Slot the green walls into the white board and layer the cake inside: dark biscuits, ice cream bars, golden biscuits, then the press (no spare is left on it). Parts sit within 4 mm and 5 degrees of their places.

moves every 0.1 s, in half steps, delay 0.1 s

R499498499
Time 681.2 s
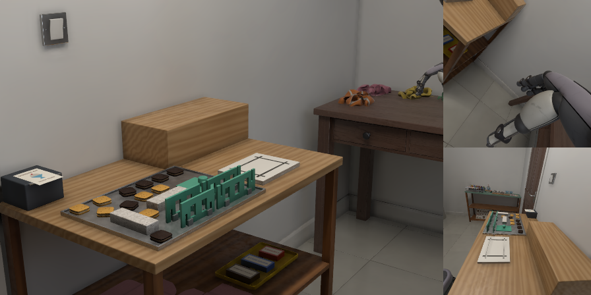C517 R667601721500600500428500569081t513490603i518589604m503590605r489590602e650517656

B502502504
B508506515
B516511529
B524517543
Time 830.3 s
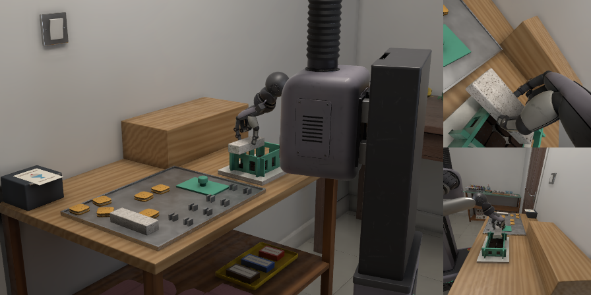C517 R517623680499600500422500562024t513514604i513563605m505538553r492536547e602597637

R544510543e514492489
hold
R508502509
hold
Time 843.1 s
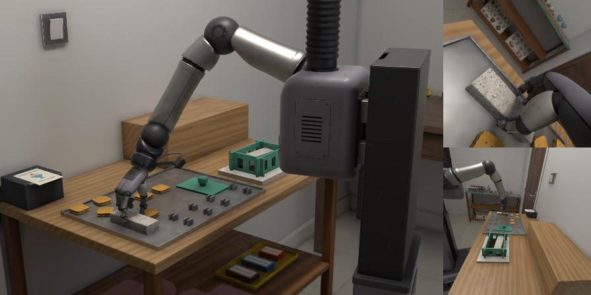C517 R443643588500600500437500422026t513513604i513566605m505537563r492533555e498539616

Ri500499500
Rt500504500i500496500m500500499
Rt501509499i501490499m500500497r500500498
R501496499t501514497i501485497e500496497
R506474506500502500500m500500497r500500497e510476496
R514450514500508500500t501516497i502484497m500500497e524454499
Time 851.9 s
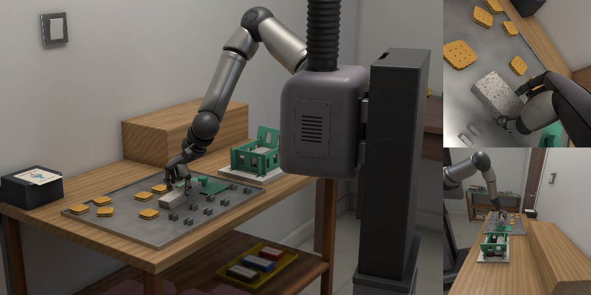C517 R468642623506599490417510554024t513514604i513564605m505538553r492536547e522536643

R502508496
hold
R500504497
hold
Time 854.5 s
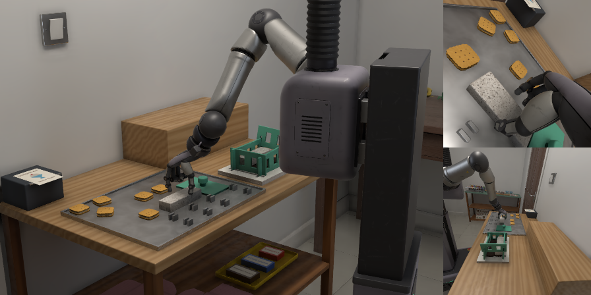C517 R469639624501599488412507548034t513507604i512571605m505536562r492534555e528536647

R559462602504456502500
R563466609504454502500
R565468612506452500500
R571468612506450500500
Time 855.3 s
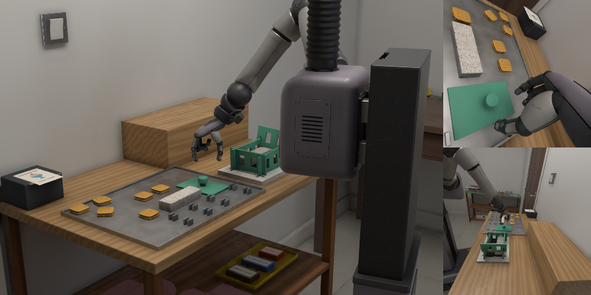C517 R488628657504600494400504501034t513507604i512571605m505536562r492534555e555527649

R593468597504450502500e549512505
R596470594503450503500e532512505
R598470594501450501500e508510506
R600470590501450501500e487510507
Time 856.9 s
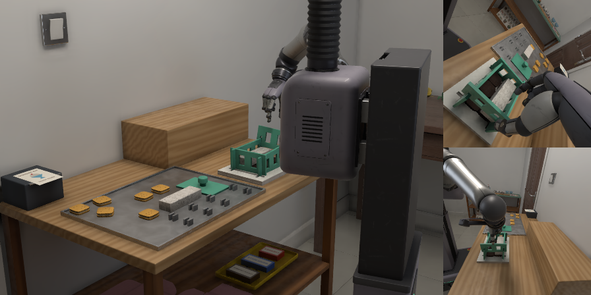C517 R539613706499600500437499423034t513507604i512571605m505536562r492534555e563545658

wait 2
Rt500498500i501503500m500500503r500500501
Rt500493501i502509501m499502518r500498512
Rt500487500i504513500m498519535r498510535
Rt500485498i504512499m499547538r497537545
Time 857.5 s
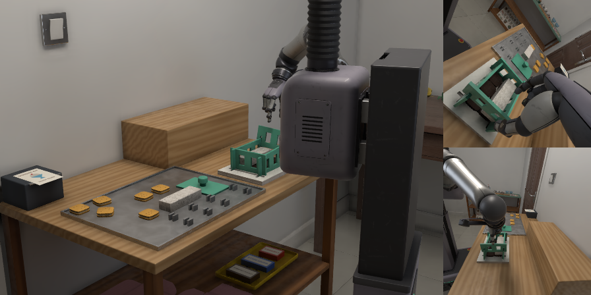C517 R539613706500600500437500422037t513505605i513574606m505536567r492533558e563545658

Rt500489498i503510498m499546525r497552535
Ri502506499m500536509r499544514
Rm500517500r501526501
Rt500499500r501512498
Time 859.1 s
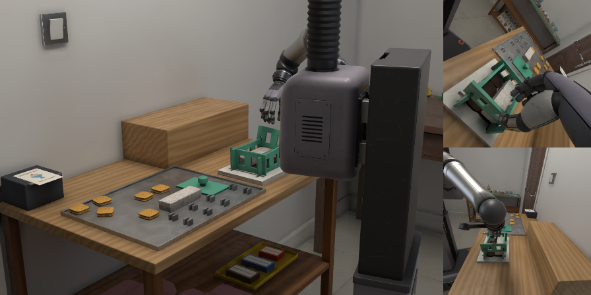C517 R540615706497600498439497421029t513519605i518560606m504561605r490561602e564547659

R500502497t500501500i500498500m500498500
R502504496497496503500t501510498i500492499m500495499
R502504496t499499501i500500501m500498501
R502504496497498503500t500505499i500497499m500498499
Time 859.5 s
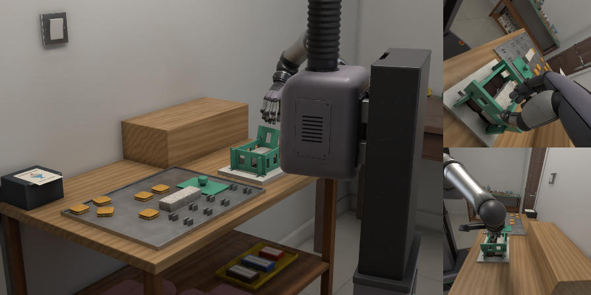C517 R540616706496600497441496420019t513525604i518555605m504558605r490557602e564548659

R500504497t501513496i500492498m500495499
R500504497499498501500t500497501i500501500m500499500
R500504497499496501500
R500504497
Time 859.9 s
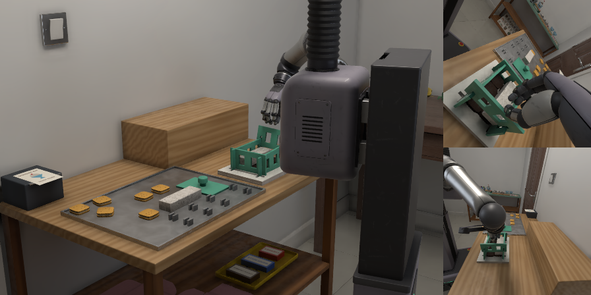C517 R540616706495600496441494419012t513529603i518552604m504555605r490557602e564550659

R500504497500496503500
R502504496
R502502496498498504500
R502502496497498503500
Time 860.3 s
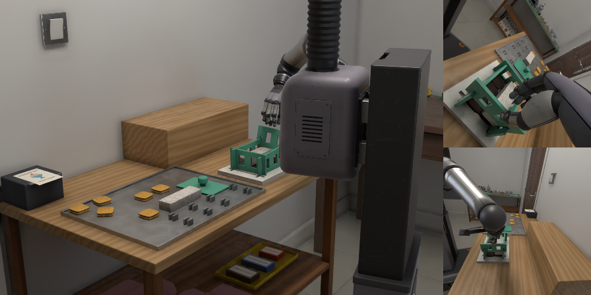C517 R540617706494600496443493418022t513522605i518556605m504556605r490557602e563551660

R500504497497498503500
R500506497499496501500
R500510497499496501500
R502514496
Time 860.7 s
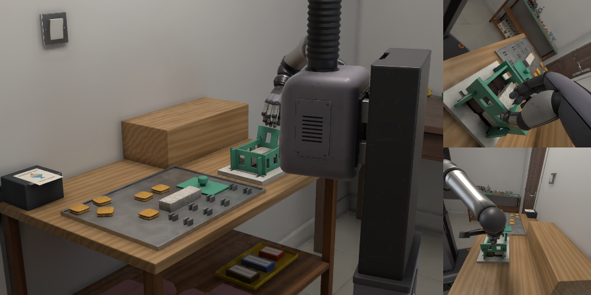C517 R540618705493600494444491417022t513522605i518556605m504557605r490557602e563553660

R502522496499498501500
R500526497
R500522497
hold
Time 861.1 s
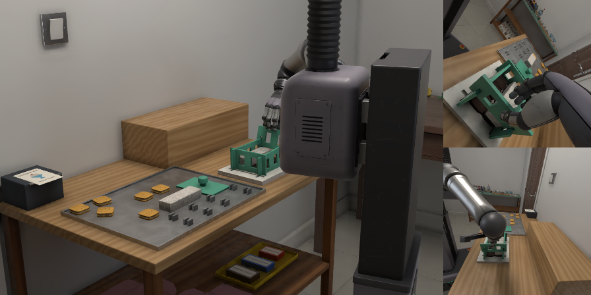C517 R540622705492599493446490417022t513522605i518556605m504557605r490557602e562556661

hold
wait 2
R499500496
R496502496
R494502494
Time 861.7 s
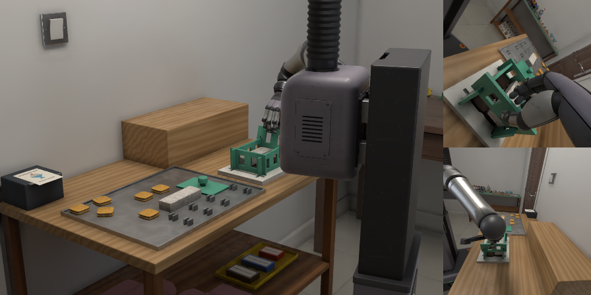C517 R540623705492599493446490417022t513522605i518556605m504557605r490557602e562557661

R496502496
R499500496
hold
hold
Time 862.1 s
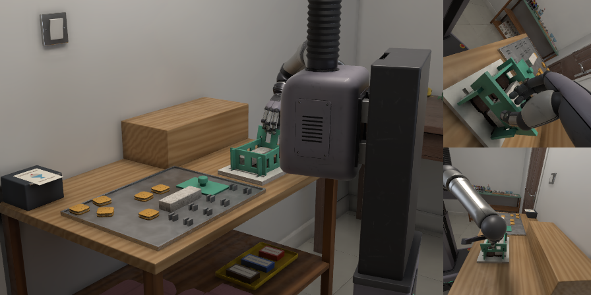C517 R540624705492599493446490417022t513522605i518556605m504557605r490557602e562557661

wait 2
Rt500507500i500495500m500494500
Rt501516498i500492498m500491497
Rt501516498i500491498m500490497
Rt501512498i500491498m500490496
Rt501509498i500492498m500491497
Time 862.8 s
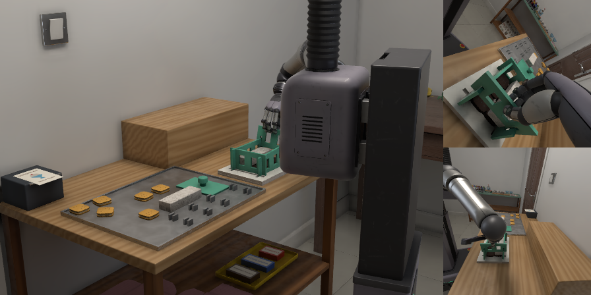C517 R540624705492599493446490417004t513533604i518550604m503549603r490557602e562557661

Rt501514495i500492498m501491496
Rt502519492i499492497m501490494
Rt502521491i499492497m501490494
Rt502523489
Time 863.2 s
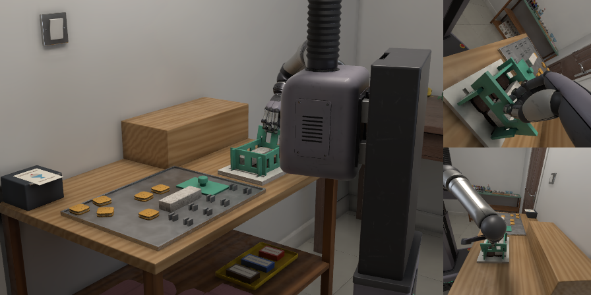C517 R540624705492599493446490417001t514533605i518547604m504546603r490557602e562557661

Rt501525488m500490494
hold
hold
R497496497499500499500
R497494497499500496500
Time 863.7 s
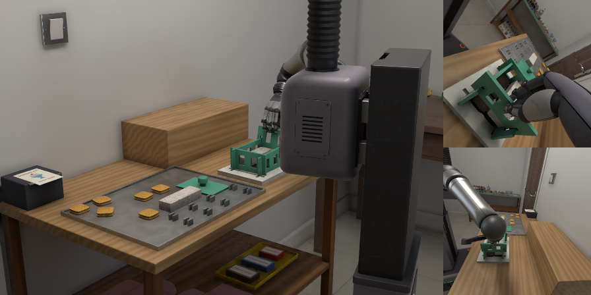C517 R540624705492599493446490417000t513534604i518548604m504546603r490557602e562557661

R496490498500500494500
R497484497502500493500
R497480497
R497478497503500494500
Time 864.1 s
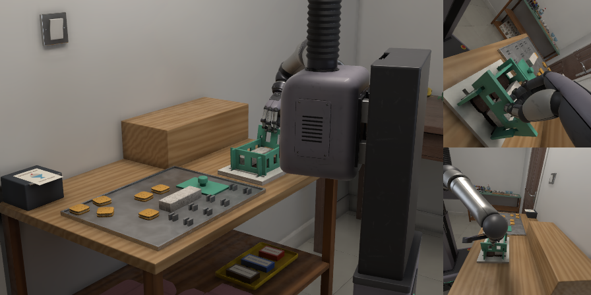C517 R539623705495600493445491417000t514534604i518548604m504546603r490557602e561557661

R499482499
hold
R500494497
hold
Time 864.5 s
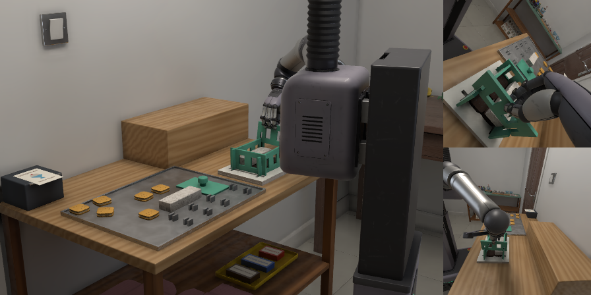C517 R539620705497600494445493417000t514534604i518548604m504546603r490557602e561554660

hold
hold
R499484496
R500472497
R508464503504498496500
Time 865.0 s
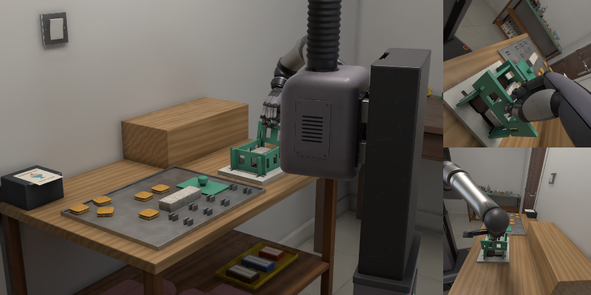C517 R539619705497600494445493417000t514534604i518548604m504546603r490557602e561554660

R517468509507494490500
R528486515509492486500
R532508519510492485500
R525540515509494486500
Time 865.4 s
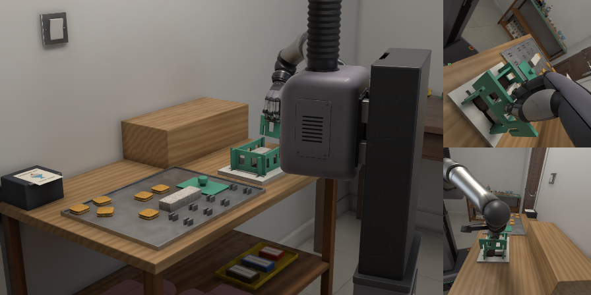C517 R542615707502600497447499415000t514534604i518548604m504546603r490557602e561552660

R515564507
R506576500
R502574496
R502552496
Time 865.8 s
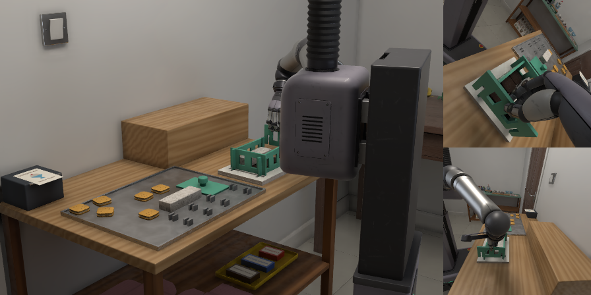C517 R545625709507600500449504414000t514534604i518548604m504546603r490557602e559557661

hold
R500510497
hold
hold
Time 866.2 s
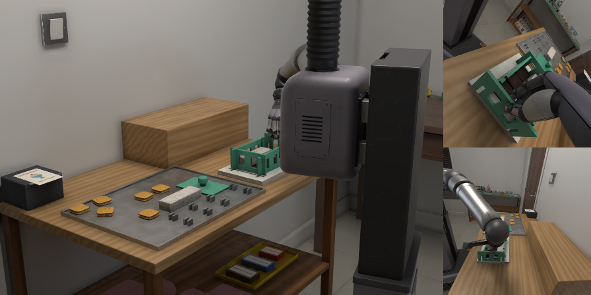C517 R545630709507600501449504414000t514534604i518548604m504546603r490557602e558561661

hold
R495498491
R492498486
R490498484
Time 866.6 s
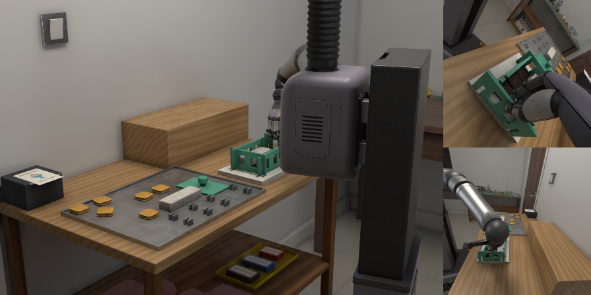C517 R544631709507600501449504414000t514534604i518548604m504546603r490557602e558562661

R490498484
R492498489
R492498489
R493498490
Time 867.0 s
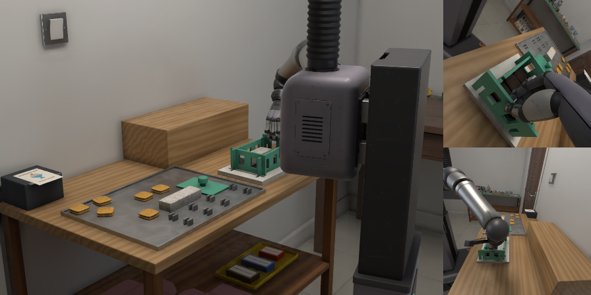C517 R543631707507600501449504414000t514534604i518548604m504546603r490557602e558558661

R492498489
R493498490
R493498490
hold
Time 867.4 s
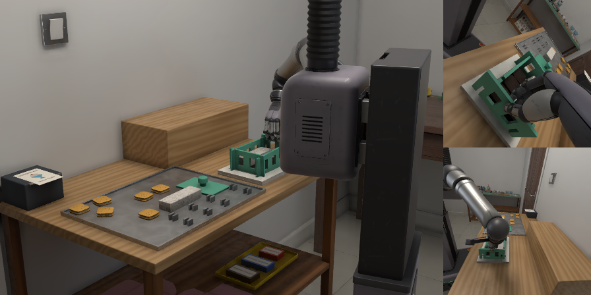C517 R542631706507600501449504414000t514534604i518548605m504546603r490557602e559557661

R496496493
hold
hold
R500498497
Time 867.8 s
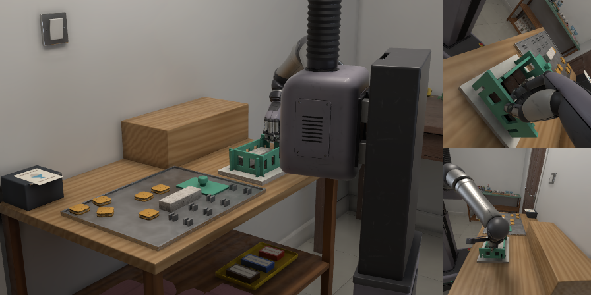C517 R542631705507600501449504414000t514534604i518548605m504546603r490557602e559556661

R503498500
R506498503
R508498506
R507498504
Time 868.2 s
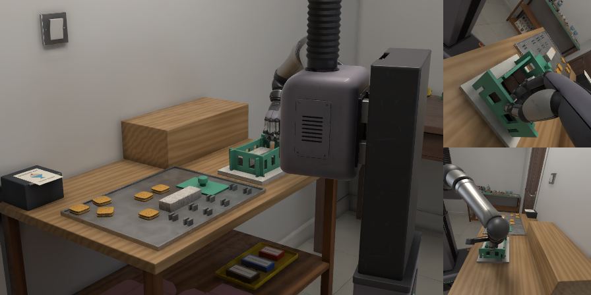C517 R542631706507600501449504414000t514534604i518548605m504546603r490557602e559556661

hold
hold
hold
hold
R494496506499506499500
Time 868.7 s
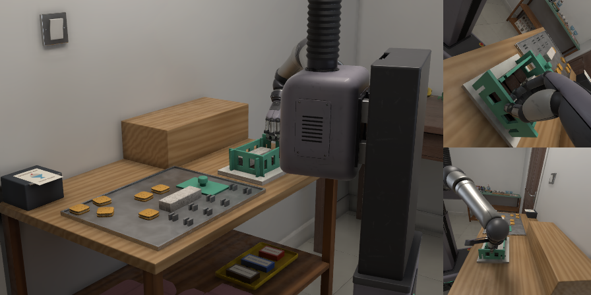C517 R543631707507600501449504414000t514534604i518548605m504546603r490557602e559557661

R491494514497510500500
R487494521496516498500
R485494522496516498500
R483494519497514497500e470596501
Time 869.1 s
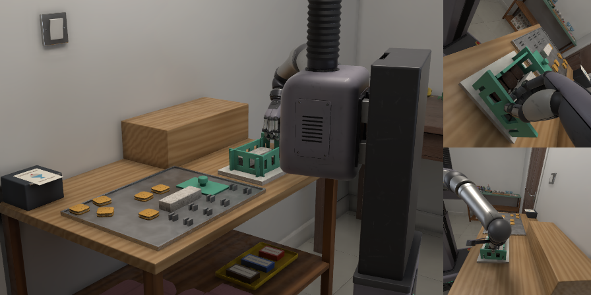C517 R541630709507600499444503417000t514534604i518548605m504546603r490557602e557562661

R484496510499510499500e477608497
Re489586494
hold
R500500494500500500500
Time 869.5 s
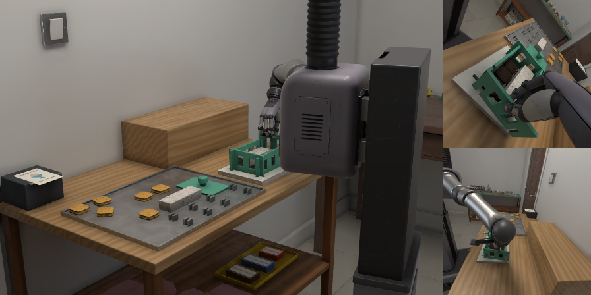C517 R539630711508600497440503420000t514534604i518548605m504546603r490557602e553578661

Re500508500
hold
hold
hold
